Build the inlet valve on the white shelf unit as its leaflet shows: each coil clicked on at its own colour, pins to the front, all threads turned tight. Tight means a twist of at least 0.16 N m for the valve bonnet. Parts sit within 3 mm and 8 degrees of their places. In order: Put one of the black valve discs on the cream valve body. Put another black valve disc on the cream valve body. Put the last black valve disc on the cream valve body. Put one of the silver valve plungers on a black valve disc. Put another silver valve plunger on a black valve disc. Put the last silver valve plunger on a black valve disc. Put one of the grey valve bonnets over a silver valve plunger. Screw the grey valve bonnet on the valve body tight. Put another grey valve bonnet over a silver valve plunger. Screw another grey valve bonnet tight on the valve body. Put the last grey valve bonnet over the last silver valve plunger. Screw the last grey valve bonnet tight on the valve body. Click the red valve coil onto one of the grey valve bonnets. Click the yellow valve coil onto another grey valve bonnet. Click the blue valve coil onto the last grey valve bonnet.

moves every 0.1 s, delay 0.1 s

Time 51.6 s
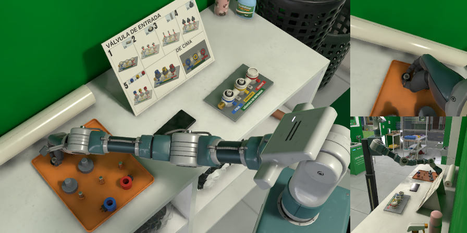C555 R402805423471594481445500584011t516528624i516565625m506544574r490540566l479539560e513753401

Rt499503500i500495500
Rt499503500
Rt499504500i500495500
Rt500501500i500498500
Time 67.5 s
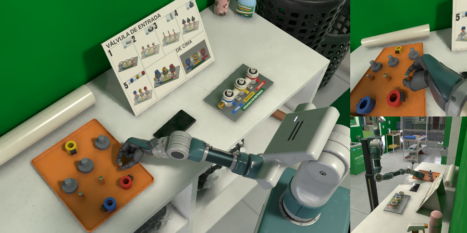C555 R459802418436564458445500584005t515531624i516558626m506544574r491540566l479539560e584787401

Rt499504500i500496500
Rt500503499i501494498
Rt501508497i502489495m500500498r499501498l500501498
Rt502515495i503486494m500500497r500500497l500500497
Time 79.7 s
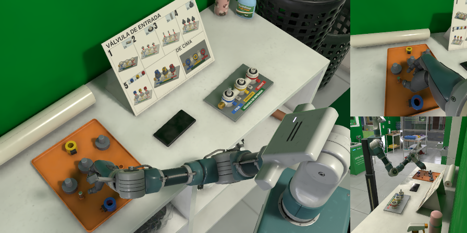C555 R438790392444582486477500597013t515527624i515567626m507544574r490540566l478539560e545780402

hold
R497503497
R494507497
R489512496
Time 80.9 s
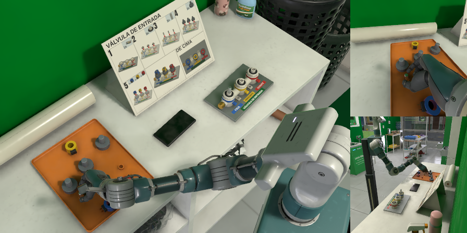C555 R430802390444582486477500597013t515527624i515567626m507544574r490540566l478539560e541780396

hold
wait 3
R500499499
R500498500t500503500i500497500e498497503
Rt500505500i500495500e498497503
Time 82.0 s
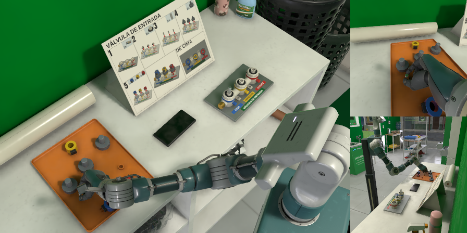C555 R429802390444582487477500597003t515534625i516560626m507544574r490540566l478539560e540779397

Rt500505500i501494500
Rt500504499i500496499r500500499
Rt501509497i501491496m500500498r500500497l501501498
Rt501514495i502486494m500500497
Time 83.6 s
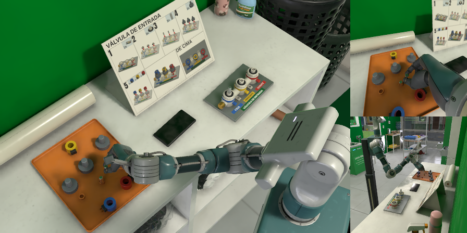C555 R454787410443582496492500600000t515536624i517557626m507544563r490541557l478541551e557779412

R544494533500508500500e538497519
R544494533500508500500e539494520
R544493533500508500500e539492518
R545494532500508500500e541490516
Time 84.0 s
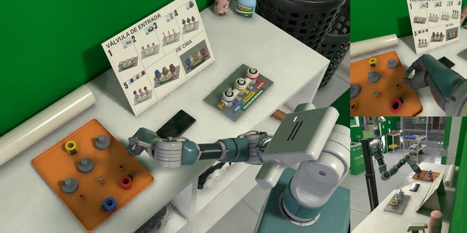C555 R473785425442582502504501600000t515536624i517557626m507545563r490543556l478542551e573778419

R544494532500508499500e541488515
R544494533500509499500t503515495e541486514
R544494533501509500500e542484512
R544494532501508500500e544482511
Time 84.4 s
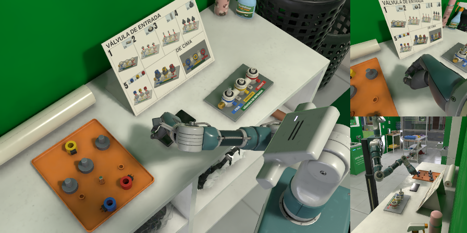C555 R491782440443582509516501599000t516536624i517557626m507545563r490543556l478542551e591772425

R544493532500508500500e544479508
R544493532500508500500e543478505
R544493533500508500500e543477502
R544494533500508499500e541479498
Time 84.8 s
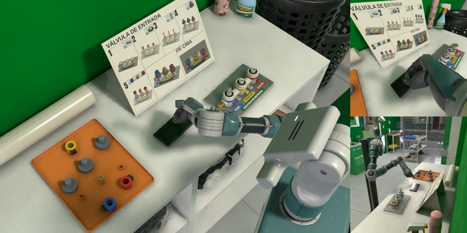C555 R509780454444582515527501596000t516536624i517557626m507545563r490543556l478542551e609763427

R544493533501508499500e538481493
R543494532501509500500e535486488
R544493532501509500500e531490484
R544494533500509500500e527494481
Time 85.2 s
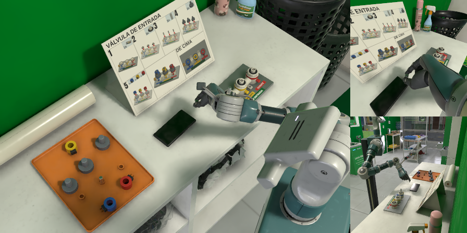C555 R527777468446582521538500593000t516536624i517557626m507545563r490543556l478542551e624757423

R544494533500508500500t504515495e523496481
R543494533500508500500e520497482
R543494533501508500500e516498484
R542493533501509500500e513498486
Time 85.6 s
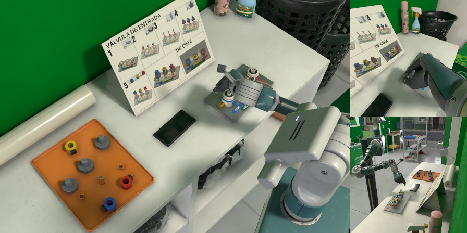C555 R545775483449582527548501588000t517536624i517557626m507545563r490543556l478542551e632756416

R541494531501508499500e510498489
R536495528500507499500e507498493
R532499524500506500500e505499494
R525507519501505500500e504501494
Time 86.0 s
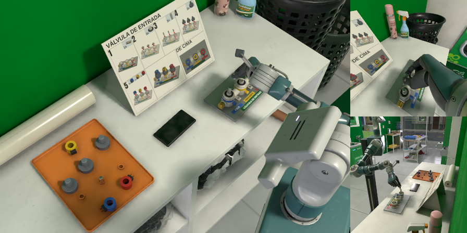C555 R561773496452582531556501583000t517536624i517557626m507545563r490543556l478542551e636755412

R519514514501504500500e502503493
R511518508500503500500e500505494
R504517503e499505495
R500514500e499504497
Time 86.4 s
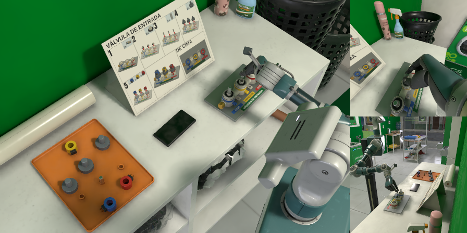C555 R567780500453582533559501580000t517536624i517557626m507545563r490543556l478542551e636756410

R500509499e499503498
R500505499e500501499
hold
Rt501515495
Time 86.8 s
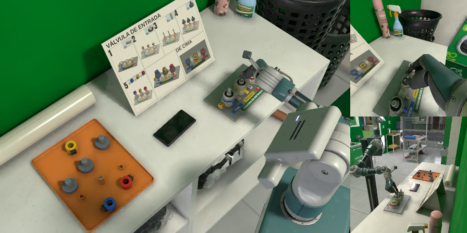C555 R567783500453582534560501580000t517536624i517557626m507545563r490543556l478542551e636757409

hold
hold
hold
R499499499
R498498499
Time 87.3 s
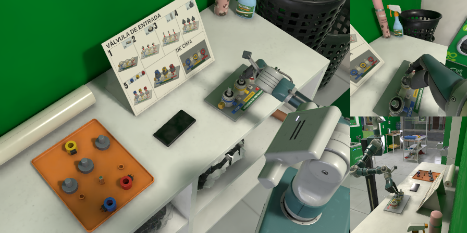C555 R567783500454582534560501580000t517536624i517557626m507545563r490543556l478542551e636757409

hold
R499499499
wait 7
R500501499502500499500
R500502499504500497500
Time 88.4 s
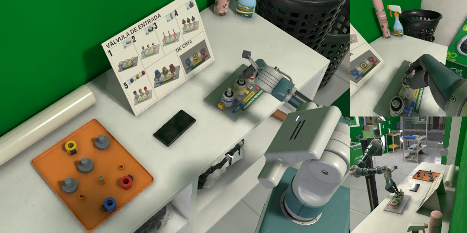C555 R567783500454582534560500580000t517536624i517557626m507545563r490543556l478542551e636757409

R499503499504500497500
R499503499503500498500
R500503499
R500502499
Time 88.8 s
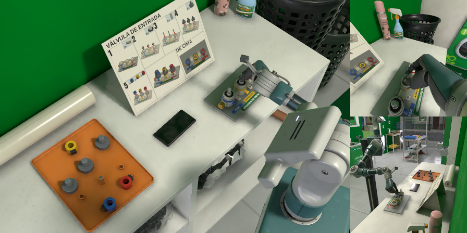C555 R567784500456582538559495580000t517536624i517557626m507545563r490543556l478542551e636758408

R500502499
R499502499
R499502499
R499502499
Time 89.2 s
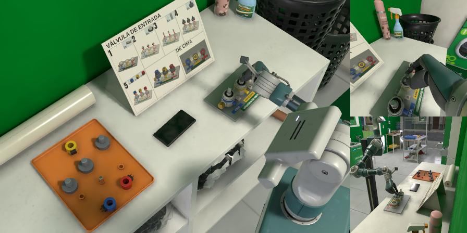C555 R567785500456582538559495580000t517536624i517557626m507545563r490543556l478542551e636759408

R500503499
R500503499
hold
hold
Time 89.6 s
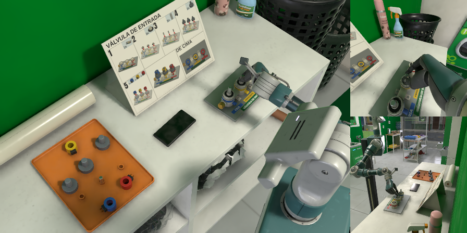C555 R567787500456582538559495580000t517536624i517557626m507545563r490543556l478542551e636759407

hold
hold
R500500499
R500501499
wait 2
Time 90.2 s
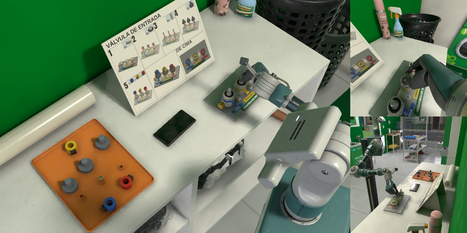C555 R567787500456582538559495580000t517536624i517557626m507545563r490543556l478542551e636759407

R500499499
hold
hold
hold
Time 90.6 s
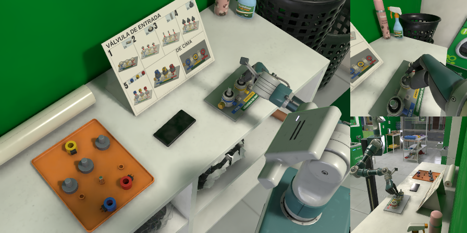C555 R567787500456582538559495580000t517536624i517557626m507545563r490543556l478542551e636759407

hold
R499500499
Rt500509498i500491497
Rt500501500i500498500
Rt500499500i500501500
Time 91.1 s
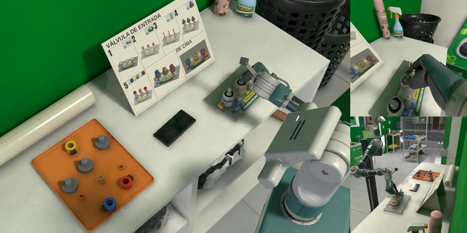C555 R567786500456582538559495580001t517535625i517558626m507545563r490543556l478542551e636759407

Rt500499500i501501500
Rt500498499i500502499
Rt500498500i500502500
Rt500493500i499507500m500499503r500498502l500499502
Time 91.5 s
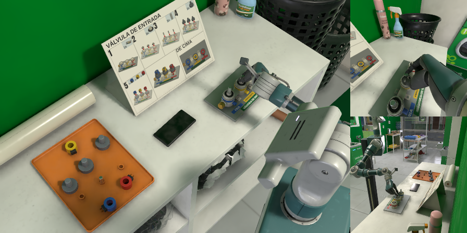C555 R567787500456582538559495580005t517533624i517560626m507545563r490543556l478542551e636759407

Rt499495500i499506500m500499506r500499504l500499503
Ri498504500m500500506r500497504l501498506
Rt499500500m500500506r500499506l501499504
R500497499t499499500m500500505l500500503
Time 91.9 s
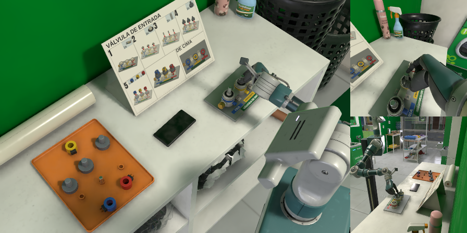C555 R567787500456582538559495580012t516528625i515566626m507544570r490540561l478540556e636759407

R500493499i500500499m500499504r500500504l500500502
R499486498i500501499m499500502
R497477497m499500501r500500502l500500502
R491474493500498500500m500500501
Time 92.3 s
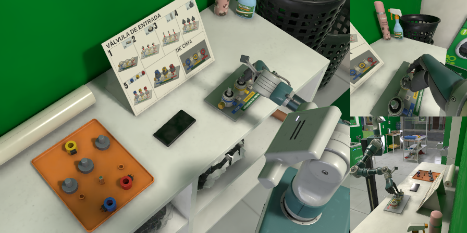C555 R567781500456582538560495580013t515527625i515566625m506544574r490540565l478540558e636758408

R479480483500494501500l501500501e501494506
R467489473501491502500l501499501e500498503
R460499466501489502500e497502502
R457503465501489502500e494505502
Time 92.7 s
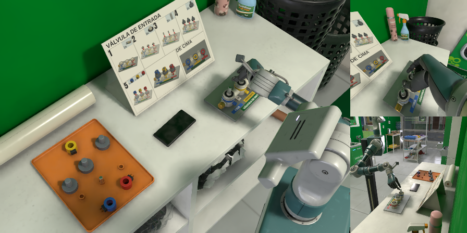C555 R555776490451580533550495586013t515527625i515567625m507543574r490540566l479539560e635757410

R456506465500488502500e493505504
R456506465500488503500e491505505
R457506464500488503500e490506506
R457505464500488503500e488506508
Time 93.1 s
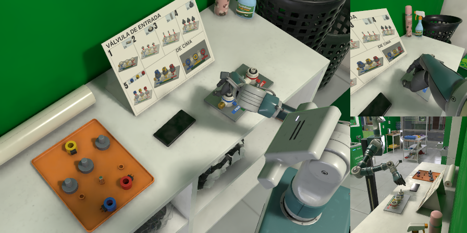C555 R536779476443578525536496593013t515527625i515567625m507543574r490540566l479539560e631760412

R457505464500488502500e485507509
R456505465500488502500e482508510
R456505465500488503500e480509510
R457506465500488503500e479511509
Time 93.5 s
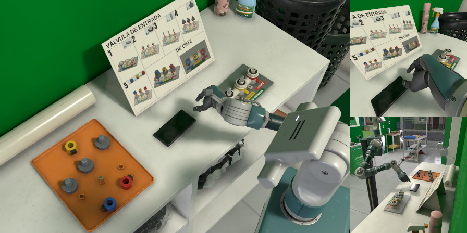C555 R518781461437577515520497598013t515527625i515567625m507543574r490540566l479539560e624764416

R457506465500488503500e476512508
R457506465499488502500e474513506
R457505465499488502500e472514504
R457505465499488503500e470515501
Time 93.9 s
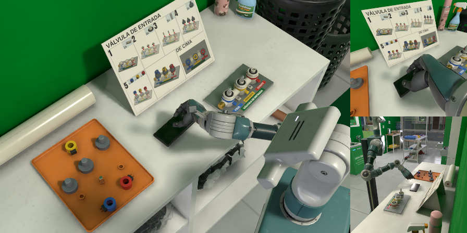C555 R500783446434575504503498600013t515527625i515567625m507543574r490540566l479539560e612769419

R457505465499488503500e469515499
R457505465499488503500e468514498
R457505465499488503500e467513497
R458506465499489502500e467513495
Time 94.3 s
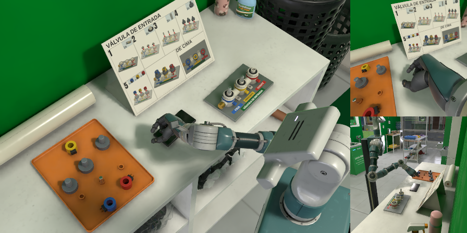C555 R482786432431572491486499599013t515527625i515567625m507543574r490540566l479539560e598776417

R459505466499489502500e467511495
R461504468499489502500e469509495
R465504471499490503500e473507495
R469503475499492502500
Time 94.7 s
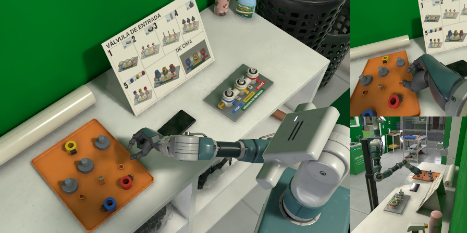C555 R465788418431570480472500596013t515527625i515567625m507543574r490540566l479539560e584780415

R474503478500493502500
R478502481500494501500
R482502484499495501500
R486501488499496501500
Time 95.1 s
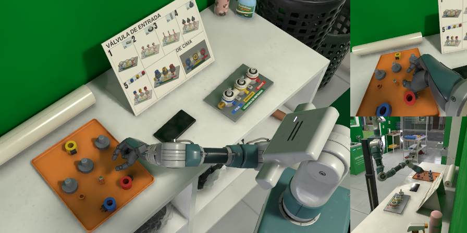C555 R455789410432569473463500593013t515527625i515567625m507543574r490540566l479539560e576782412

R491501491500497501500
R495500494
R498499496500499500500
hold
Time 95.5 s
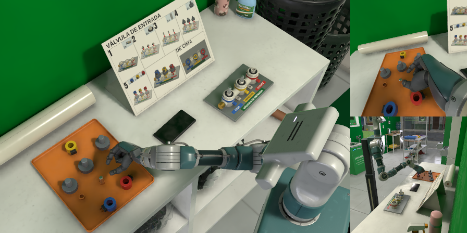C555 R452790407433568471461500592013t515527625i515567625m507543574r490540566l479539560e573782411

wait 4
R501499499
hold
hold
hold
R498503497
R494508496
